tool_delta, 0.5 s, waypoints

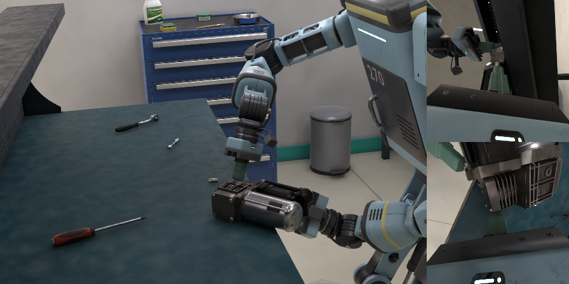R 26 659 1465, -26 91 -33, -52 -42 -74, 0. L 128 694 1433, -90 -43 7, -39 73 -55, 0. Base. Camera 697, -2 34 94, 100 5 0

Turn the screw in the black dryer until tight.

R500499500500501500500 L500499505500501501500 B500500500
